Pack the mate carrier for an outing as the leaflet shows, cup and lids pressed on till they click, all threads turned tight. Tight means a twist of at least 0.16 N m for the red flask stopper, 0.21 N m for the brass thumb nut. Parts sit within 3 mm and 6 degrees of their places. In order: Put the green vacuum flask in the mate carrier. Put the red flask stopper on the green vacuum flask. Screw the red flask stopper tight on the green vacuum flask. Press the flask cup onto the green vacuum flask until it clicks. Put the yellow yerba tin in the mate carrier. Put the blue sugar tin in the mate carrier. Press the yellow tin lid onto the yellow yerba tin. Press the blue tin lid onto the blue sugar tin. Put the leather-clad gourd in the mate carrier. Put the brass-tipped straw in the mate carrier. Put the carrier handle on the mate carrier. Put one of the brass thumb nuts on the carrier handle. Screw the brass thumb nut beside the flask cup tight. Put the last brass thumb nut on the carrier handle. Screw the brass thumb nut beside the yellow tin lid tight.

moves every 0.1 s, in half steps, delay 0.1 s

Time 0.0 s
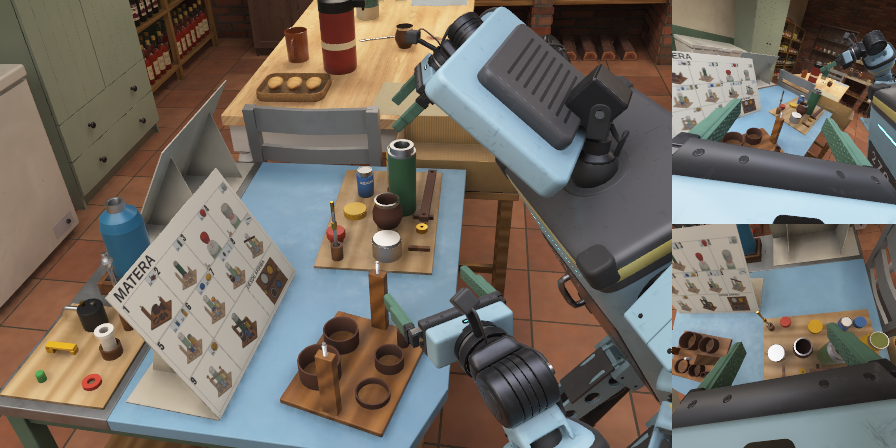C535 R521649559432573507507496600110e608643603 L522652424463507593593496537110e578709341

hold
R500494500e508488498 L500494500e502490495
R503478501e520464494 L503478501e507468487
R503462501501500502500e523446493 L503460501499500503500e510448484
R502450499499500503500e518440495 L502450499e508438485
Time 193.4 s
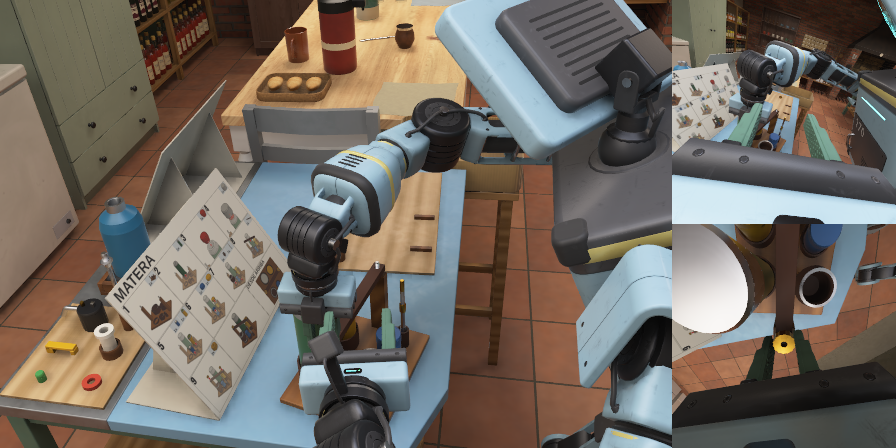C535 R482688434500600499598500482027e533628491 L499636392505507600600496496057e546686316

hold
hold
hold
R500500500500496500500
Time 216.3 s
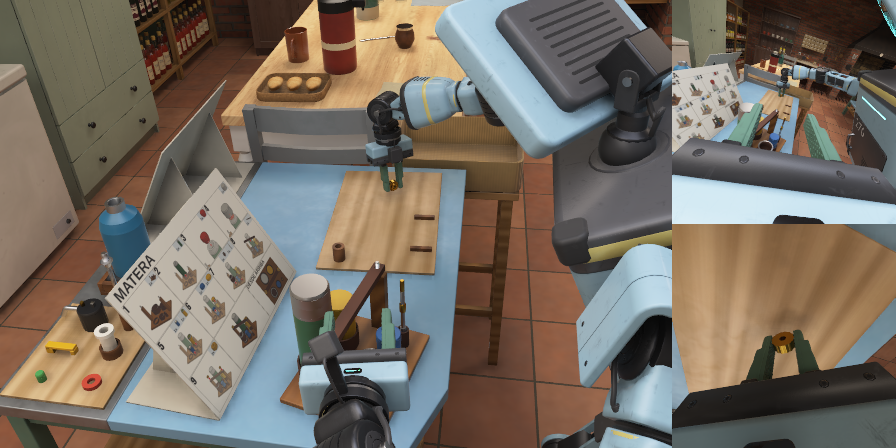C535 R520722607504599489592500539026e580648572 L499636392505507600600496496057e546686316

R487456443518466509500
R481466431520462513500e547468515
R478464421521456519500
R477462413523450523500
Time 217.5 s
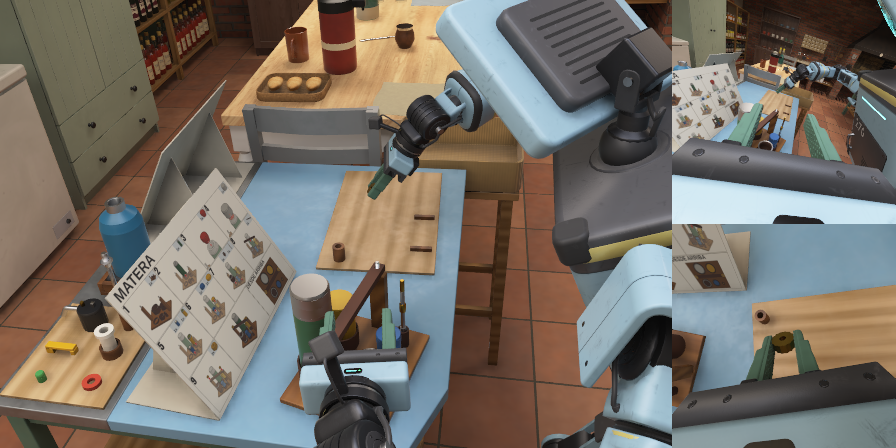C535 R504692552439579500500500600026e609638580 L499636392505507600600496496057e546686316

R472458404488442537500
R479466414486450530500
R487474420486456527500
R496482422486460524500
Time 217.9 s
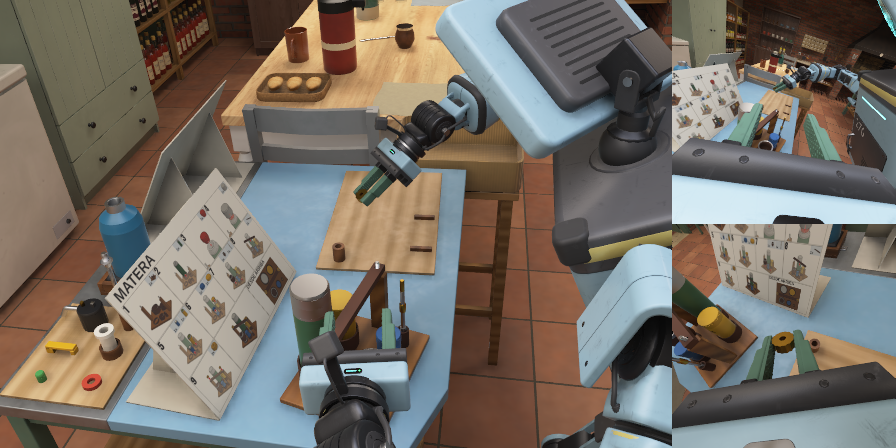C535 R498681528426555461453500588026e608639580 L499636392505507600600496496057e546686316

R503490423483462522500
R507494424482464519500e484548498
R512496420482464519500
R519500415481462518500
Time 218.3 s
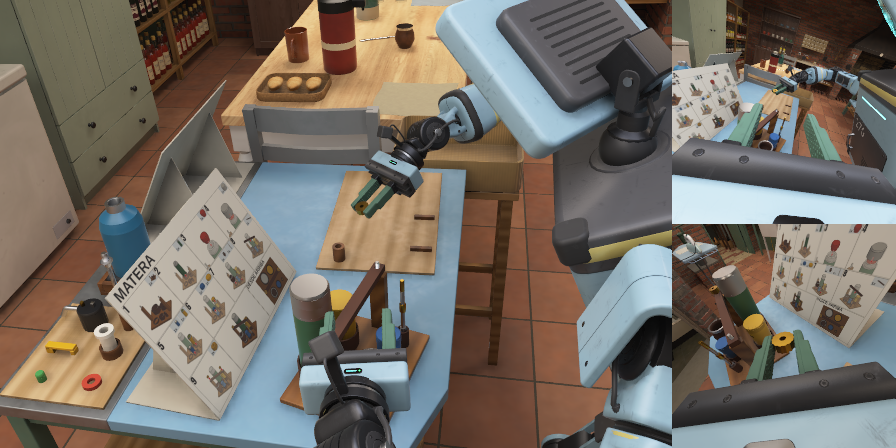C535 R499679511434538435430501572026e603648579 L499636392505507600600496496057e546686316

R523502411478462518500
R527506409478464515500
R527508422483470512500
R520506447488480508500
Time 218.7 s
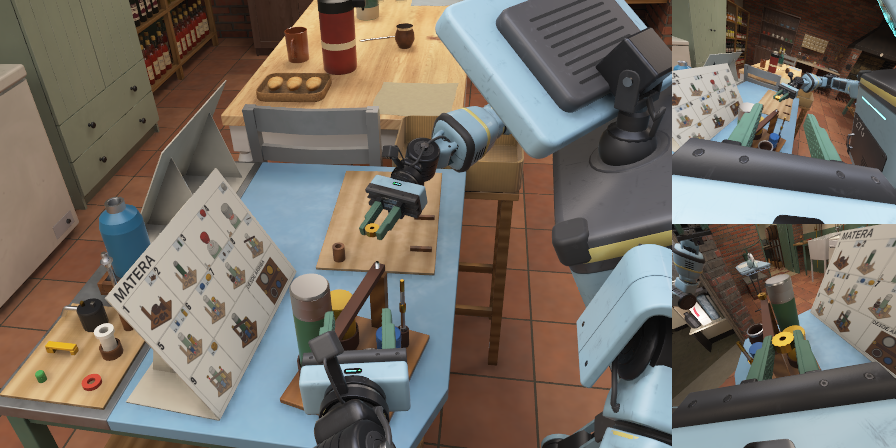C535 R504679494449521417415501552026e599659577 L499636392505507600600496496057e546686316

R511504470492490504500
R504502488
hold
hold
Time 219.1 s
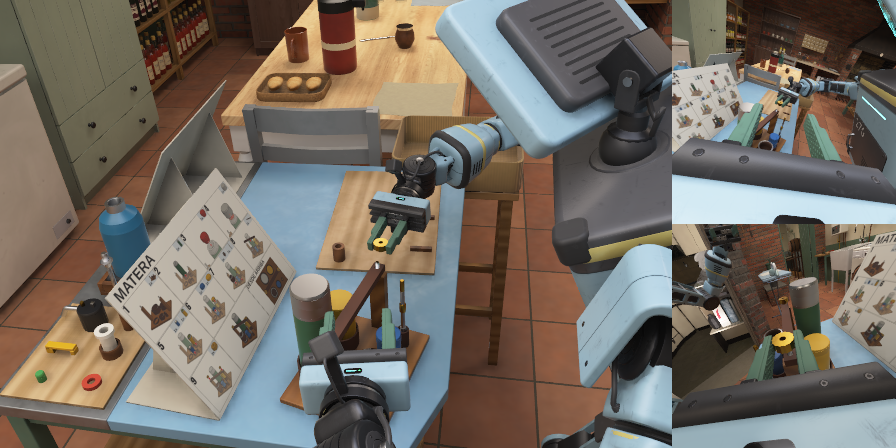C535 R507680486457514411410500544026e596665574 L499636392505507600600496496057e546686316

R496500492502500501500
R492500484
R492506481503500500500
R491514483
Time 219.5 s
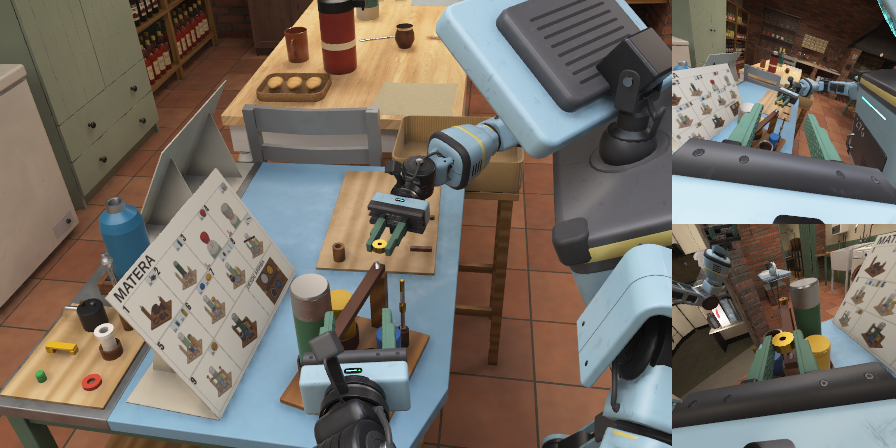C535 R506680485457514411410500543026e595665574 L499636392505507600600496496057e546686316

R493518489
R498518496
R502512501
R503506502
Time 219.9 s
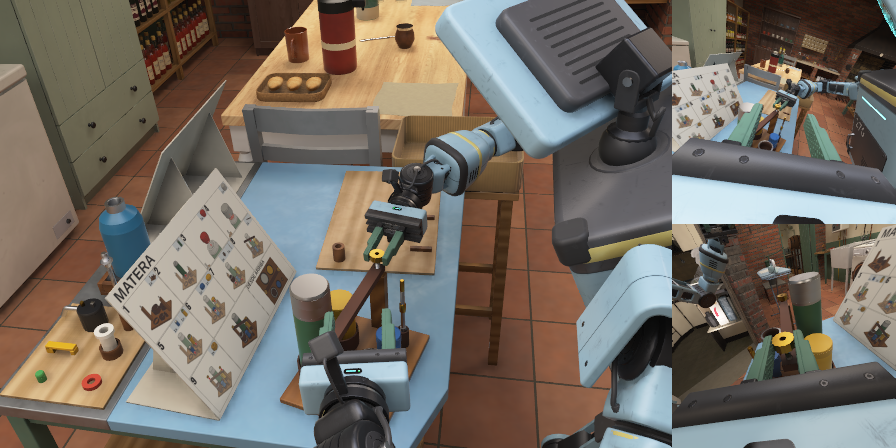C535 R505684482457515411410500544026e592668573 L499636392505507600600496496057e546686316

hold
R498502499
R498504496
R498504496
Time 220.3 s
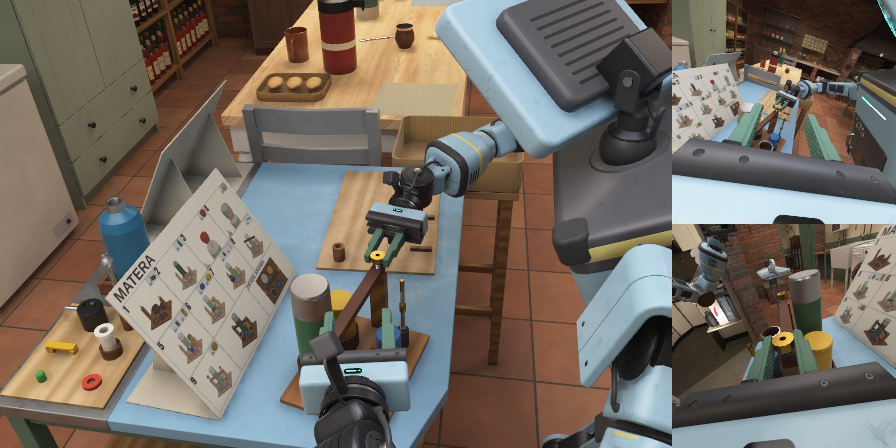C535 R505685482457515411410499544026e592668572 L499636392505507600600496496057e546686316

hold
R501504498
R503506500
R502506501
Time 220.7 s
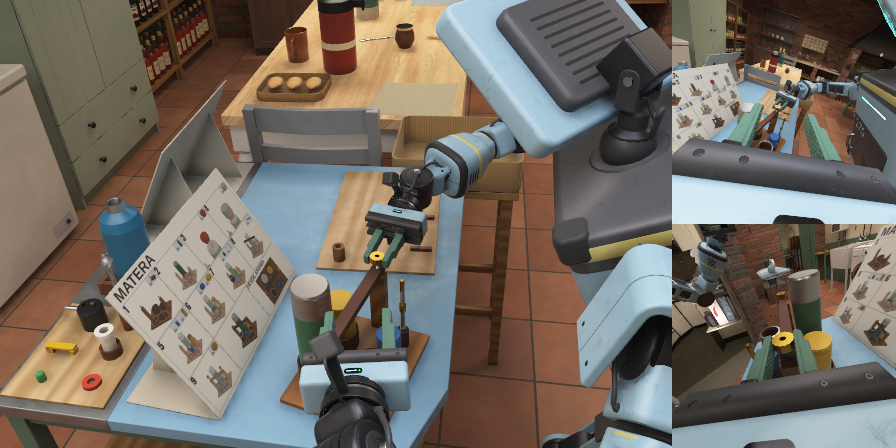C535 R504685482457515411410499544026e592668572 L499636392505507600600496496057e546686316

R501504498
hold
hold
hold
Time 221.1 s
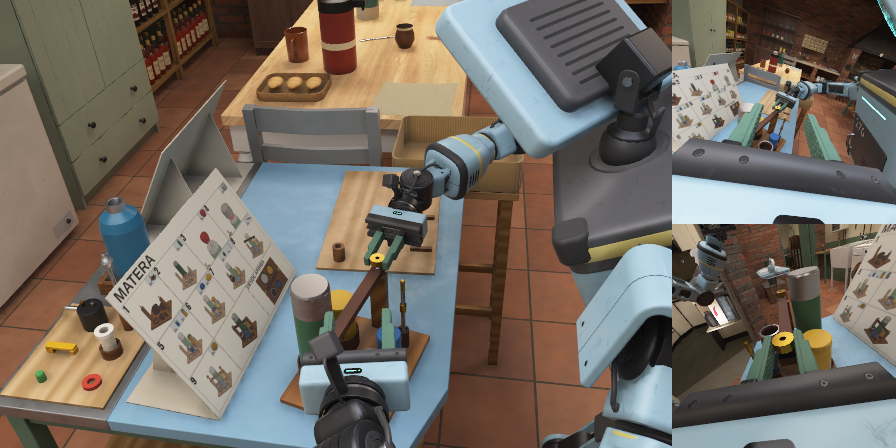C535 R505686482457515411410500544026e593669572 L499636392505507600600496496057e546686316

R501502498
R501506498
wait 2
R501504498
R500502500500498500514
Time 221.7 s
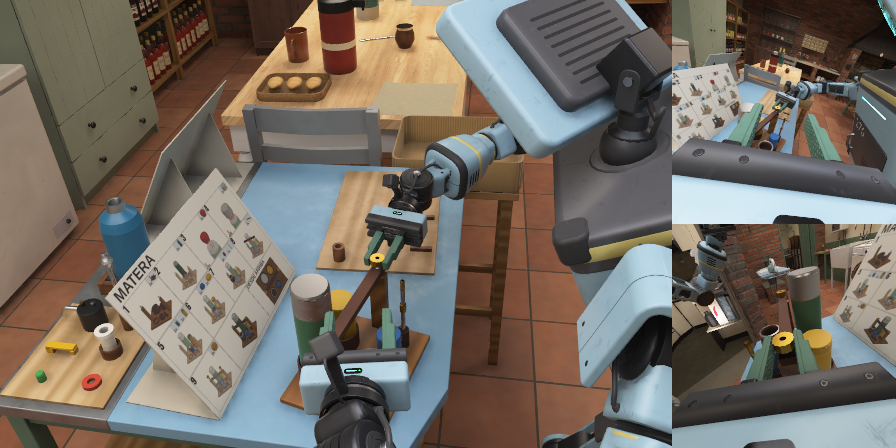C535 R505686483457515411410499544026e593669572 L499636392505507600600496496057e546686316

hold
hold
hold
hold
R502500501507494498500
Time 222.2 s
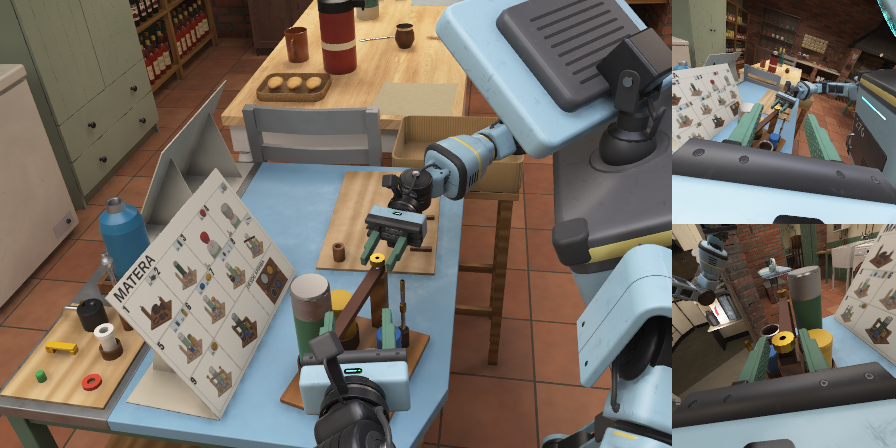C535 R505687482457515411410499543040e593669572 L499636392505507600600496496057e546686316

R502502501515486494500
R502502501526472490500e453448501
R503502500538460487500
R503502502550452489500
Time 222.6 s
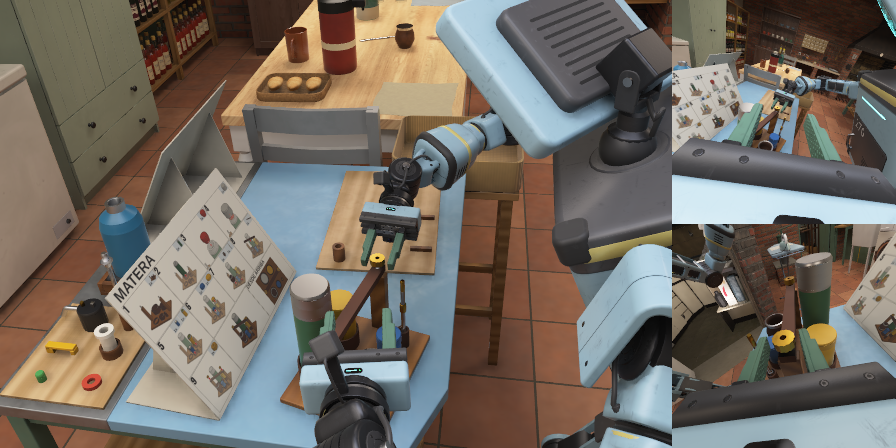C535 R505687483473530409404499528040e587663572 L499636392505507600600496496057e546686316

R503504505557446492500
R503504505560444499500
R502502504559444503500
R502502504558444511500
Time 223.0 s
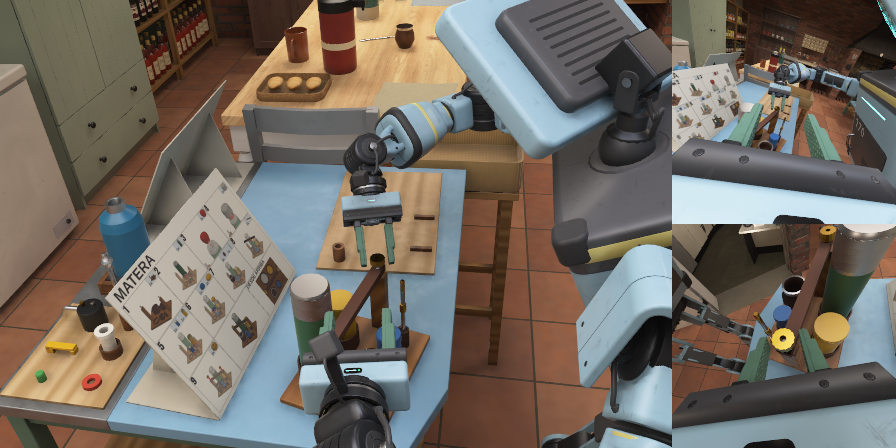C535 R506688484512571431402499482040e564646563 L499636392505507600600496496057e546686316

R502500504556444516500e435438443
R500500503554444522500
R500500503550444527500
R500502503546444532500
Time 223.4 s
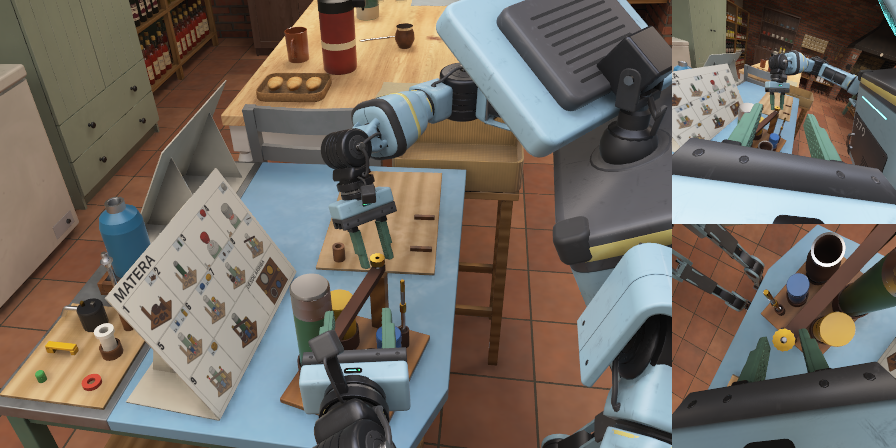C535 R506688484519594473418500443040e552634551 L499636392505507600600496496057e547686317

R498500503541444535500
R499500502529438531500e491466483
R499500502515432522500
R499500502507426511500
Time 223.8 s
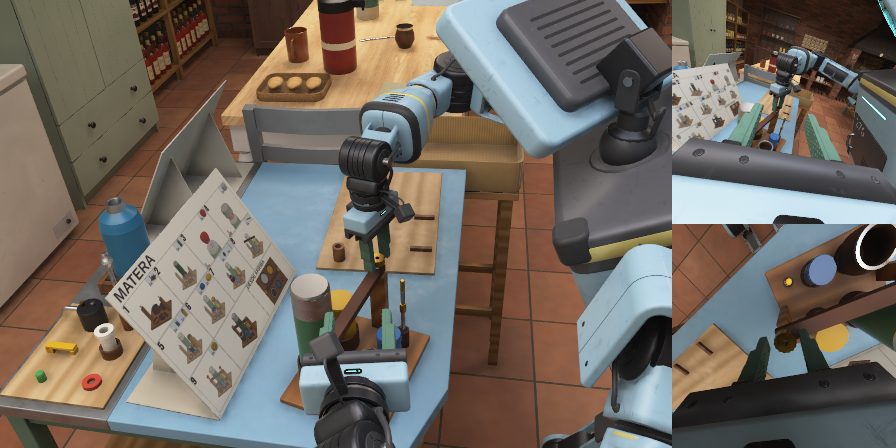C535 R506688485501600500454500411040e550628547 L499636392505507600600496496057e546686316

R500498500500422503500
R501500498498422499500
R500502500501422498500e500500500
R498500499500426500500
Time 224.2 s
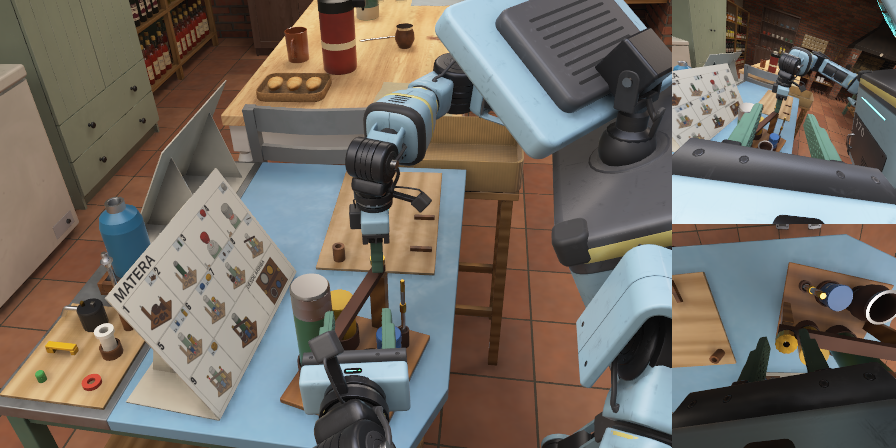C535 R506688485500600501504501400040e550629547 L499636392505507600600496496057e546686316

R500498500498436499500
R502500501500454497500
R500500500500472500476
R498502499500486500500
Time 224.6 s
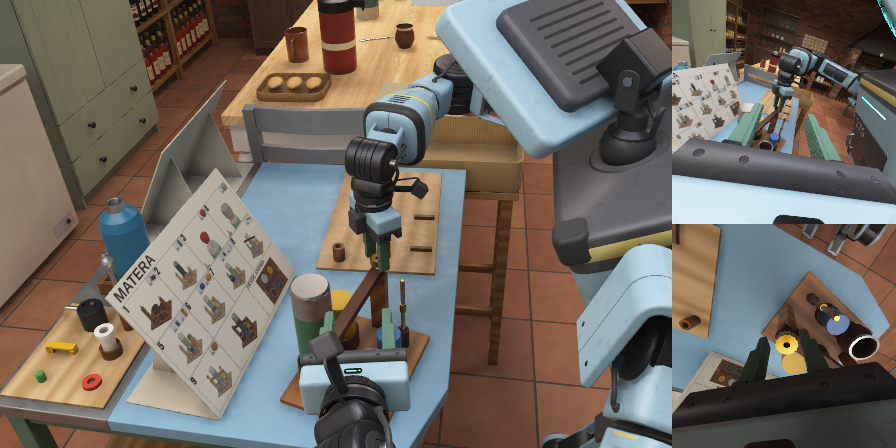C535 R506688485500600501545500411040e550629547 L499636392505507600600496496057e546686316

hold
R500500500
hold
hold
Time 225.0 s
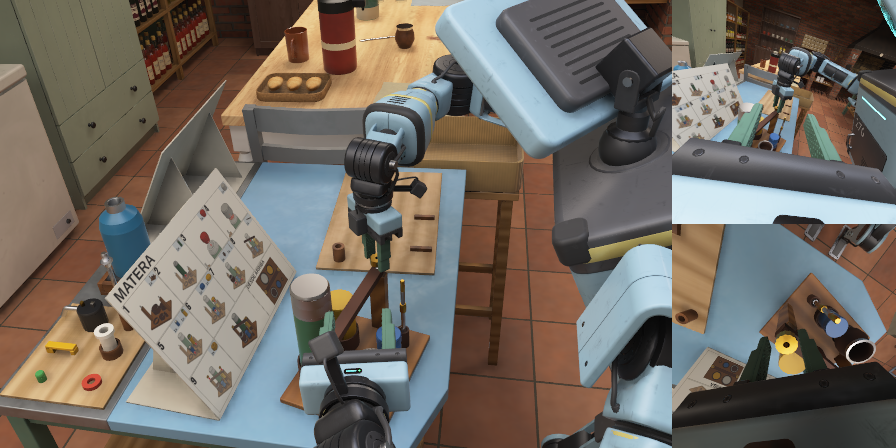C535 R506688485500600500549500413031e550630547 L499636392505507600600496496057e546686316

hold
hold
hold
hold
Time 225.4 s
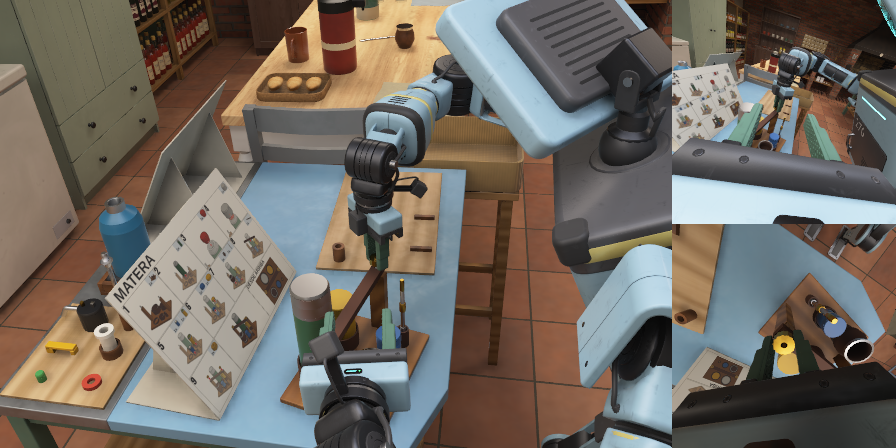C535 R506688484500600500549500413027e550630547 L499636392505507600600496496057e546686316

hold
R500504503502518501500
R502506501502538501500
R502508501502566501500
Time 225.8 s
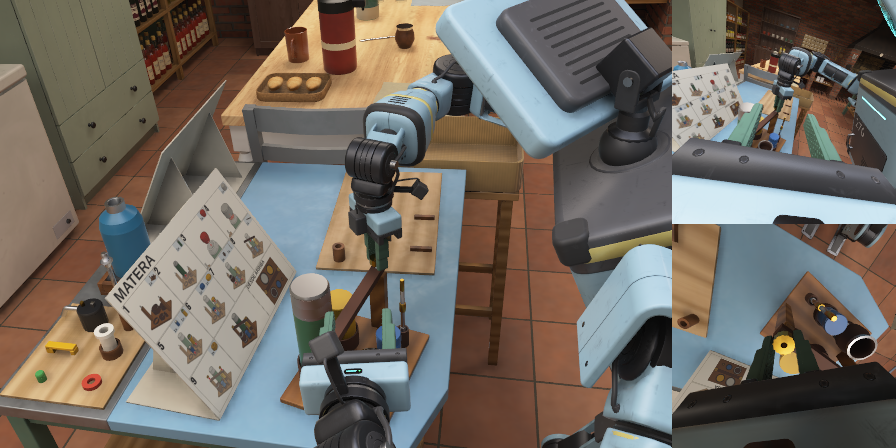C535 R506688484500600500540500409027e550630547 L499636392505507600600496496057e546686316

R502508501502592501500e500490497
R500508503502602501500
R500508503502604501500
R500508503502606501500
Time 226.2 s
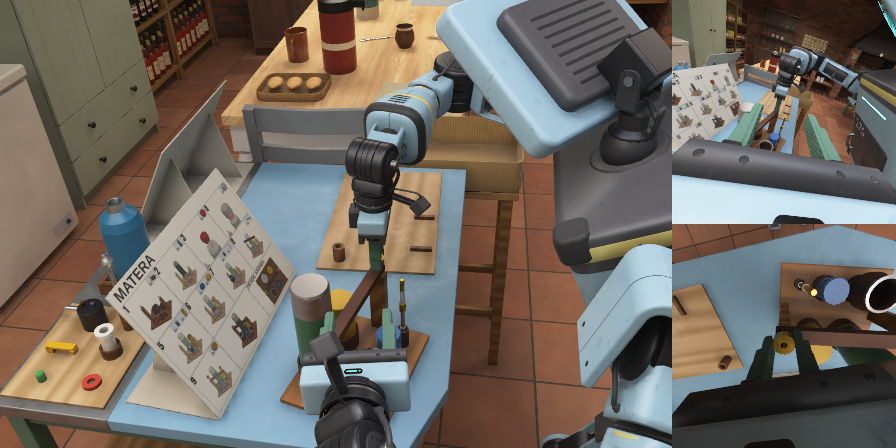C535 R506688484499600500474500403027e550628547 L499636392505507600600496496057e546686317

R500508503502606501500e500490497
R500508503500606500500e500490497
R500506503502606501500e500492497
R500506503502606501500
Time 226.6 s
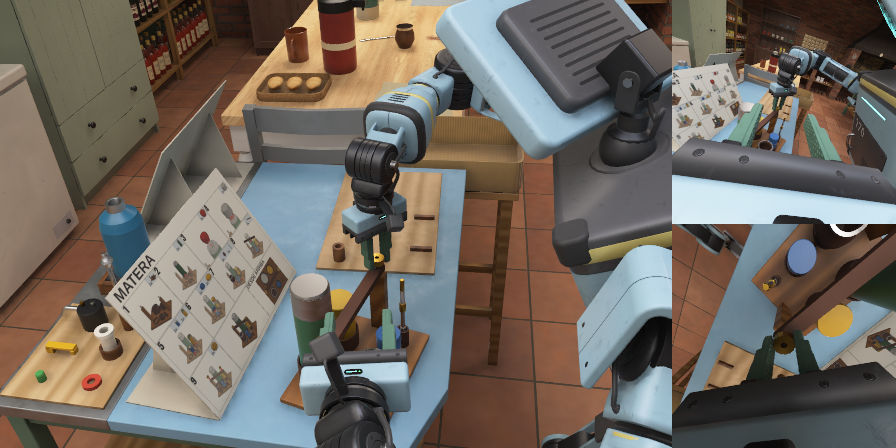C535 R506688484499600500408500460027e550626546 L499636392505507600600496496057e546686316

R502506504502606501500
R502506504502604501500e500492497
R502506504502604501500
R502506504502606501500e503488500
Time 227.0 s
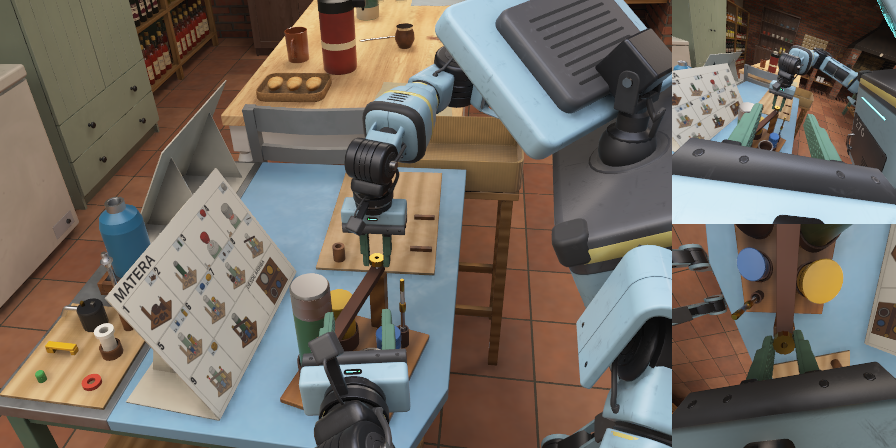C535 R505688484500600500407500537026e550624546 L499636392505507600600496496057e546686316

R502506504502606501500
R502506504502606501500
R502506504502606501500e501484496
R503506502502606501500
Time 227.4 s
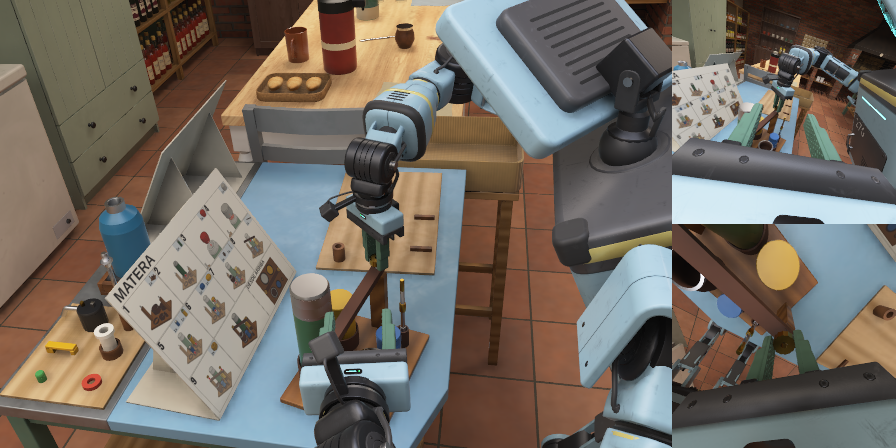C535 R505688484499600500453500588026e550622546 L499636392505507600600496496057e546686316

R503506502503606500500
R503506502503604500500
R503506502503604500500e501484493
R503506502503606500500
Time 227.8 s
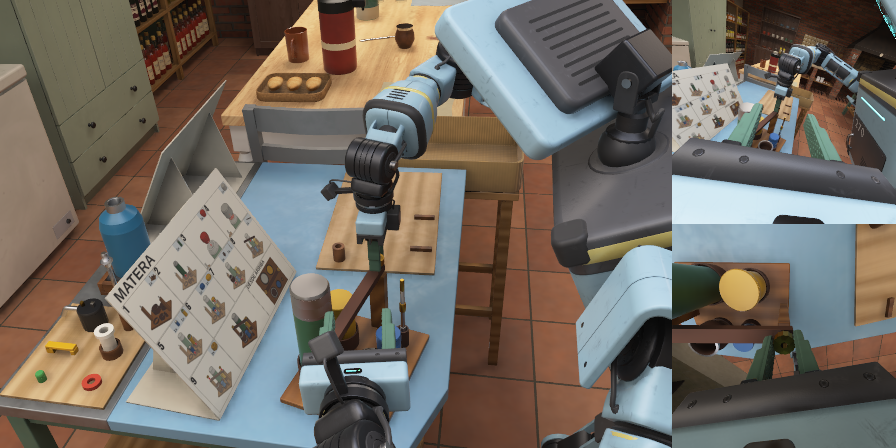C535 R505688484499600500529500596026e551619545 L499636392505507600600496496057e546686316

R503506502502606501500
R503506502502606501500
R503506502501606498500e502480491
R503506502500606500500
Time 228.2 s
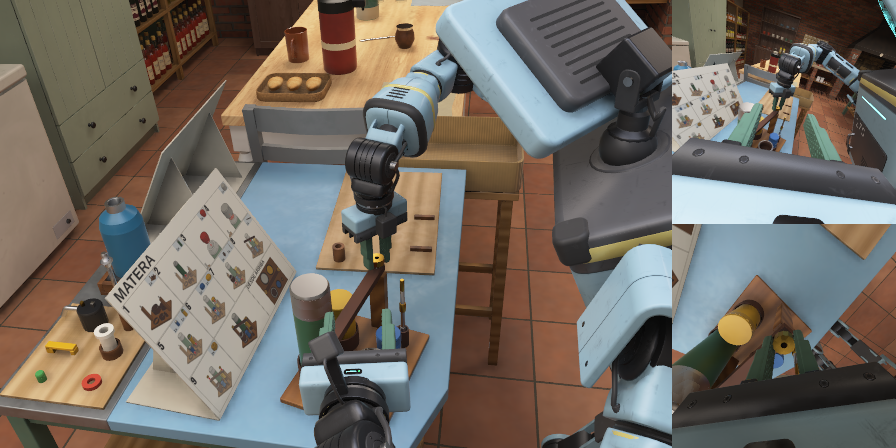C535 R505688484499600500593501536026e551615543 L499636392505507600600496496057e546686316

R503506502502598501500
R502506501500560500500
R502506501500522500500
hold
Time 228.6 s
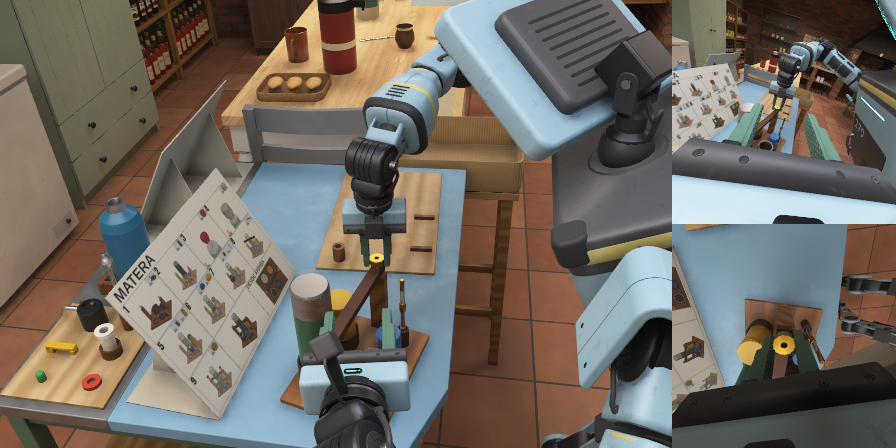C535 R506688484499600500600501491026e551613542 L499636392505507600600496496057e546686316

hold
R502504501501500498511
hold
hold
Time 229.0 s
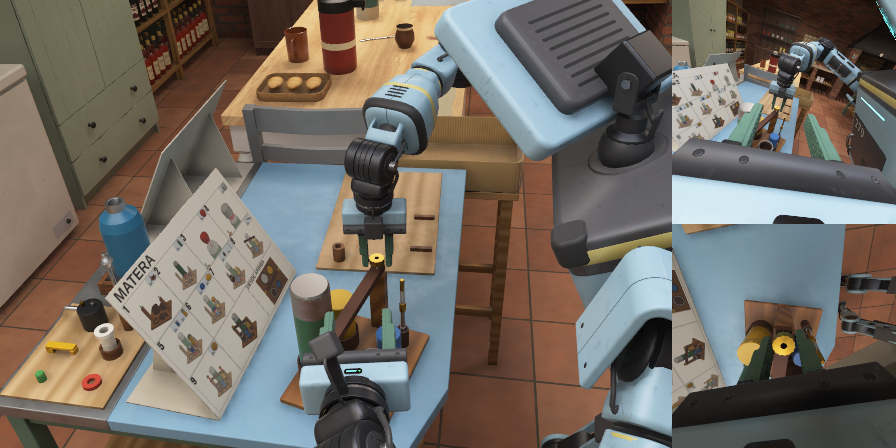C535 R506688484500600501600500490037e551613542 L499636392505507600600496496057e546687316

R500500500
R500500500500498500500
R500500500500484500500
R500498500500464500500
R500498500500436500500
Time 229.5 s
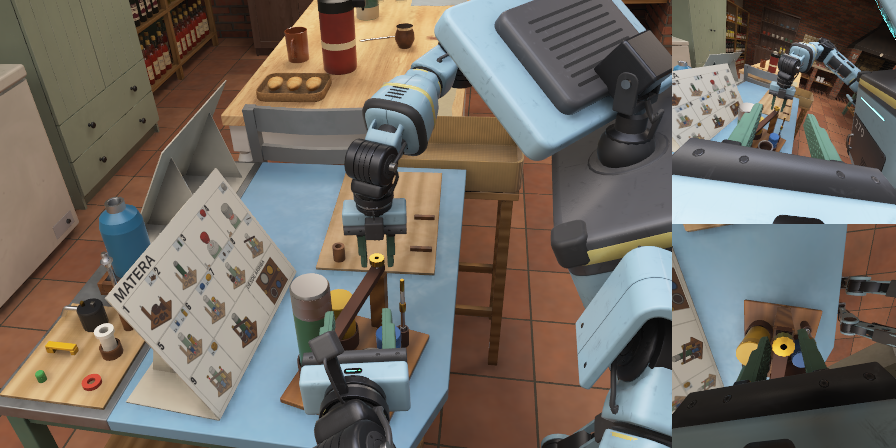C535 R506689485500600501600500496037e551613542 L499636392505507600600496496057e546686316

R500500500500412500500
R500500500498402499500e499514507
R500500500500400497500
R500500500501398498500
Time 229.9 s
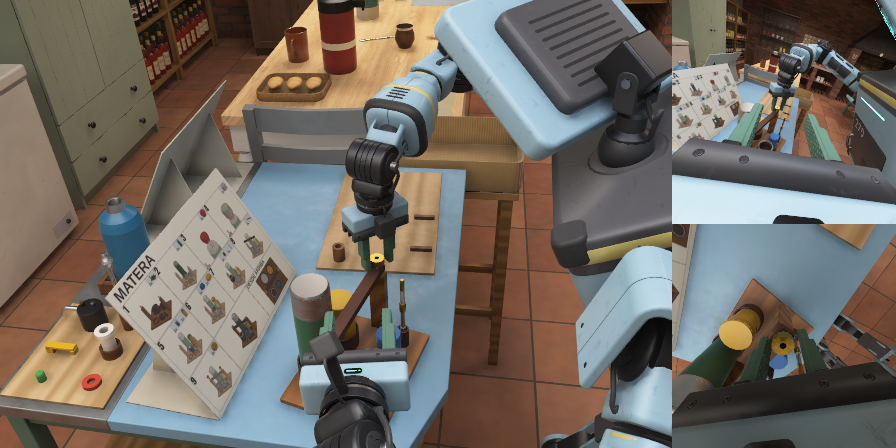C535 R506688485500600500579500561037e551617544 L499635392505507600600496496057e546686316

R498502499500398500500
R500500500498398499500e499510504
R500500500498400499500
R500500500498400499500
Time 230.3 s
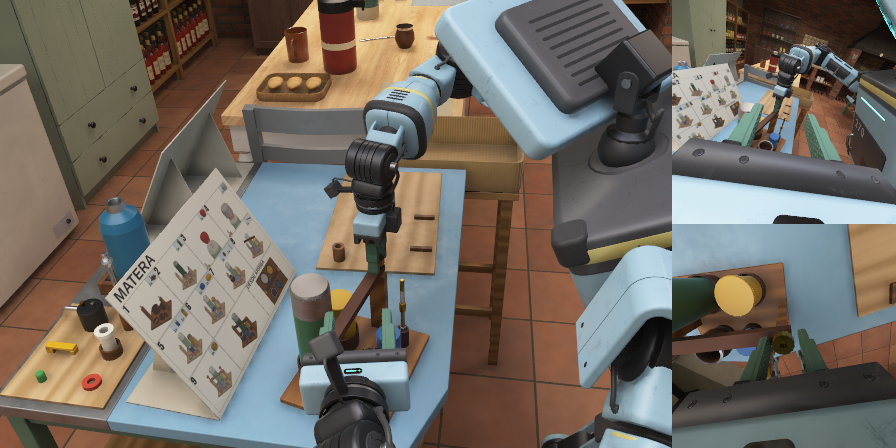C535 R506688485500600501513500599037e551619545 L499635392505507600600496496057e546686316

R500502500501398498500
R500500500500398500500
R500500500498400499500e500506503
R500500500500400497500
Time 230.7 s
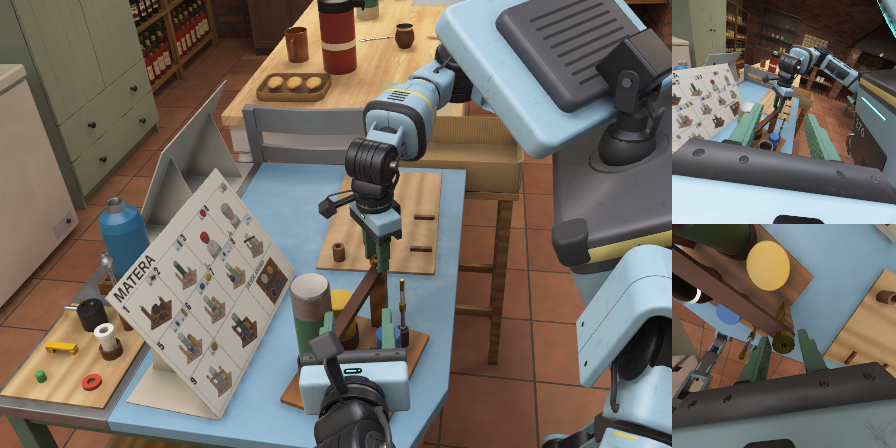C535 R506688484499600501448499585037e550622546 L499636392505507600600496496057e546686316

R498500499500398500500
R500502500500398500500
R502500501500398497500
R500500500500400497500e498504499
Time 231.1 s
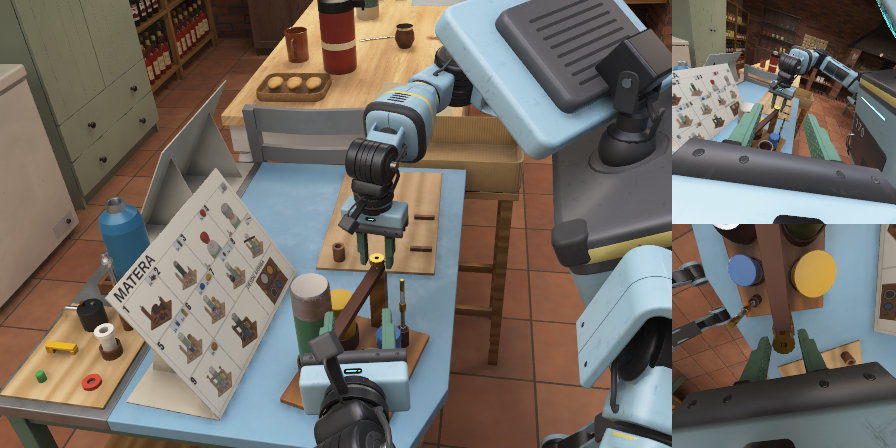C535 R506688485499600501403499525037e550625546 L499636392505507600600496496057e546686316

R498500499500400500500
R501500498500398500500
R502502501500398497500
R499500502500400497500
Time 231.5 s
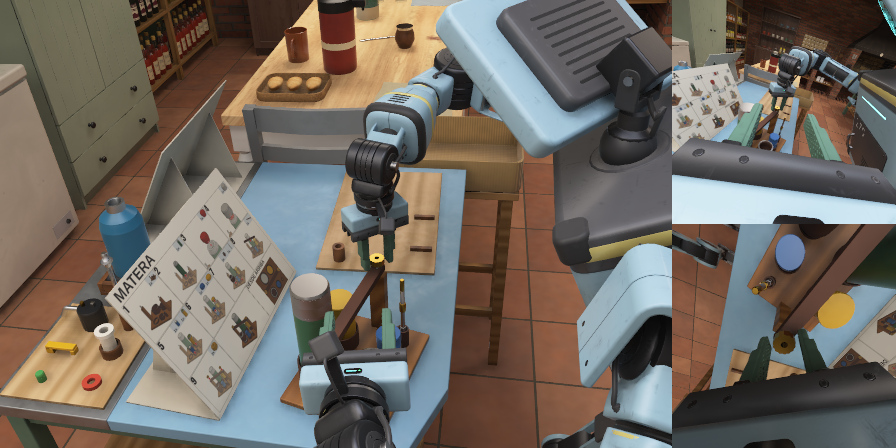C535 R506688484499600501419500441037e550627547 L499636392505507600600496496057e547686316

R500500500498400499500e498502499
R500500500498398499500
R500500500500398500500
R500500500500400500500
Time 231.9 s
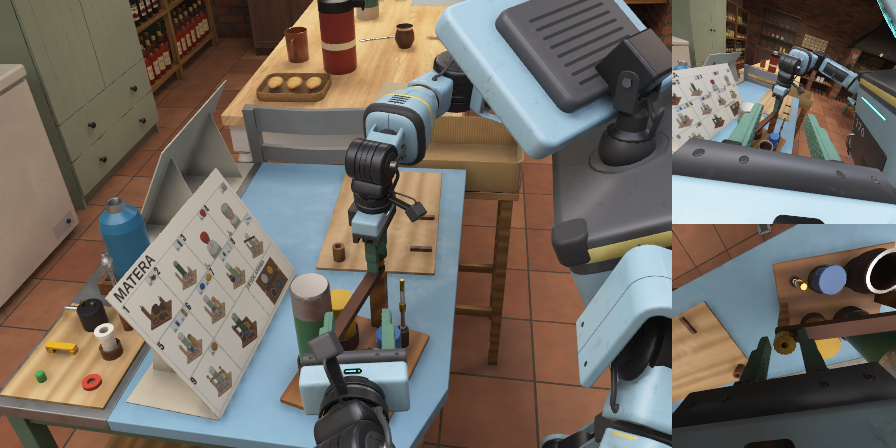C535 R506688485500600500474500404037e550628547 L499636392505507600600496496057e546686316

R500500500501406498500
R500500500501442498500
R498500499500480500500
R500500500
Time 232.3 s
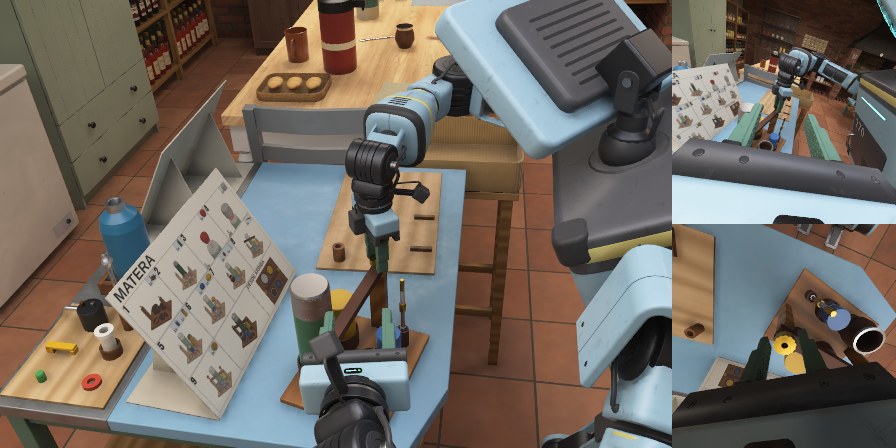C535 R506688485500600501536501407037e550630547 L499636392505507600600496496057e546686316

R500500500500500500479
hold
hold
hold
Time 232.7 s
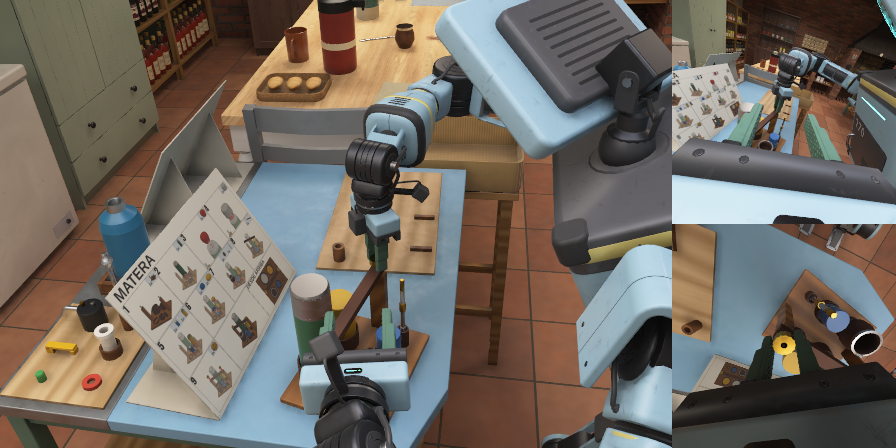C535 R506688484499600501538501407027e550630547 L499636392505507600600496496057e546686316

R500502500500508500500
R500502500500546500500e500490497
R500502500500584500500
R500502500500602503500
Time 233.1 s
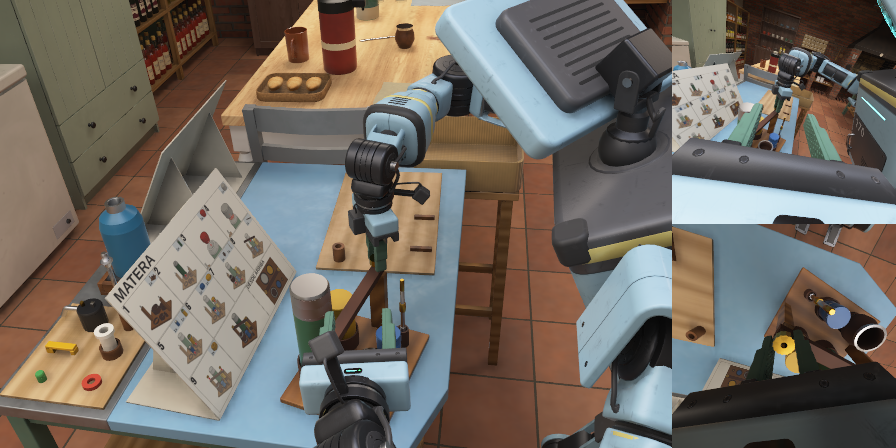C535 R506688484500600501523501403027e550629547 L499636392505507600600496496057e546686316

R500500500500604503500
R500500500500604500500e501488498
R500500503500604500500
R500500503500604503500
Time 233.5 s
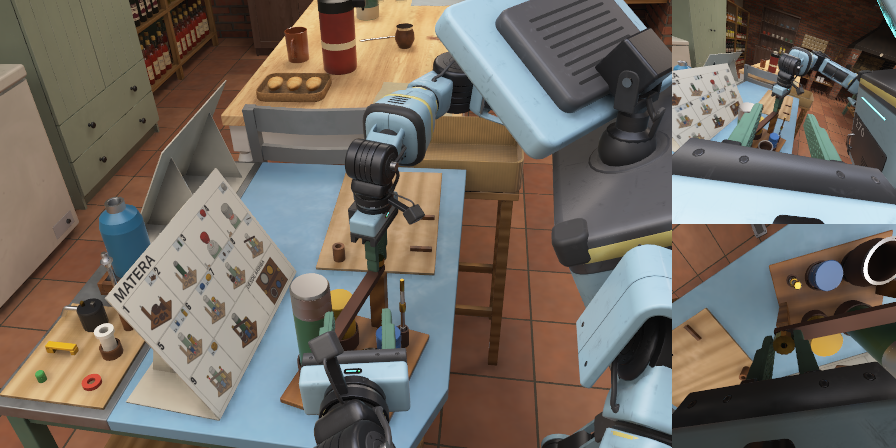C535 R506688484500600501448500415027e550628547 L499636392505507600600496496057e546686316

R500500503502606501500
R500500503502606501500e501488498
R500500503502604501500
R500500503502604501500
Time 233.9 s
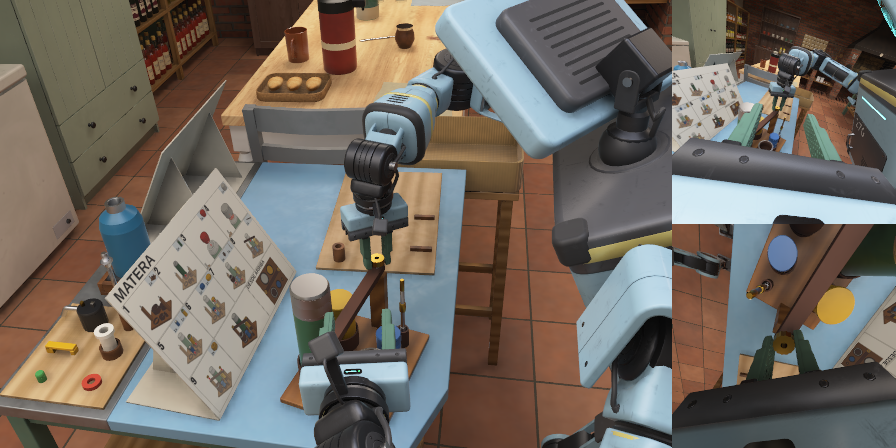C535 R506688484500600500401500488027e550625546 L499636392505507600600496496057e546686316

R500500503502604501500e503488500
R500500503503604502500
R500500503503604502500
R500500503503604502500e502482497
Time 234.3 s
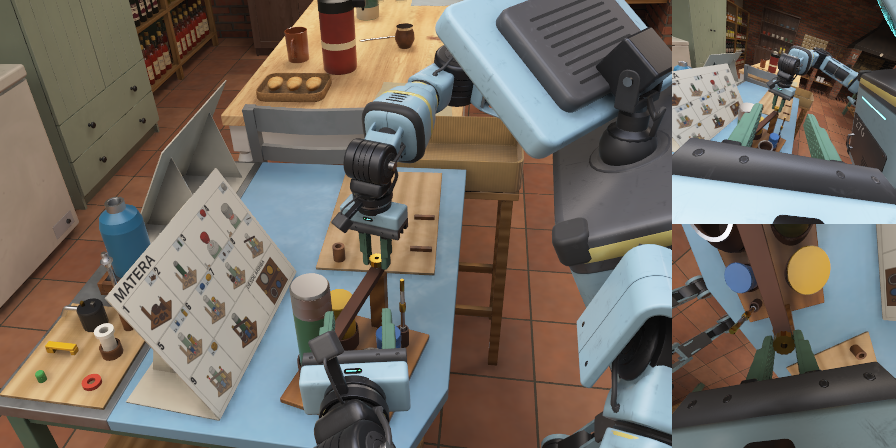C535 R505688484500600500416500555027e550624546 L499636392505507600600496496057e546686316

R500500503503606502500
R502500501503606502500
R502500501502604501500
R502500501502604501500e501482496
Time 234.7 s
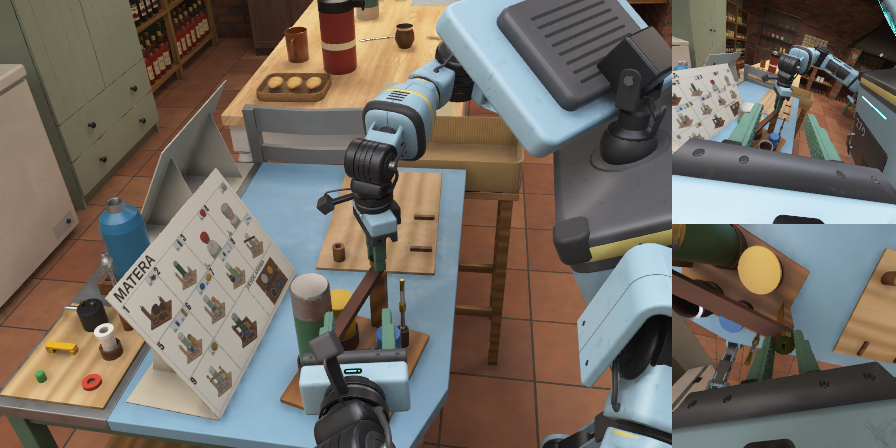C535 R505688484500600500492500600027e551621545 L499636392505507600600496496057e547686317

R502500501503604500500
R502500501503604500500
R502500501502604501500
R502500501502604501500e502478491
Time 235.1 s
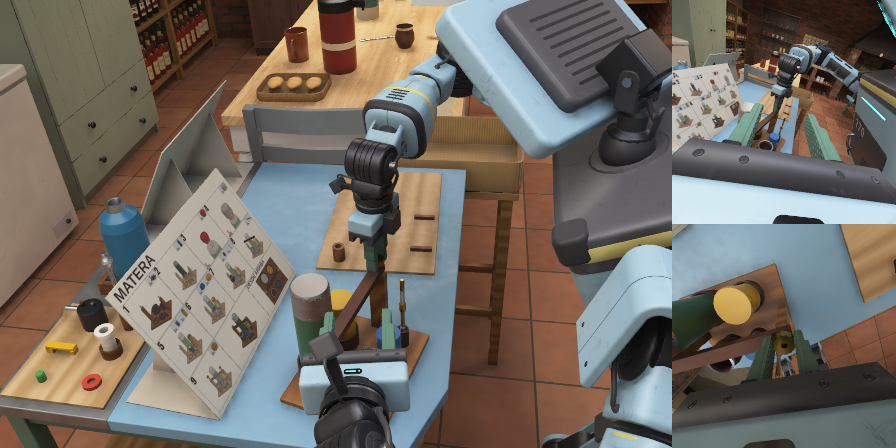C535 R505688484500600500557500582027e551618545 L499636392505507600600496496057e546686316

R502500501503604500500
R502500501502606501500
R502500501502598501500
R502498501500560500500
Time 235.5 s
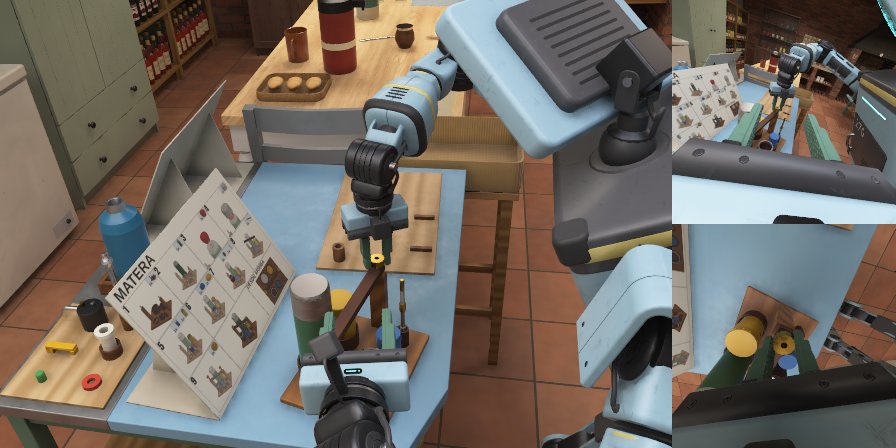C535 R506688484499600500599501516027e551614543 L499636392505507600600496496057e546686316

R502498501500520500500
hold
hold
R502498501500500500511
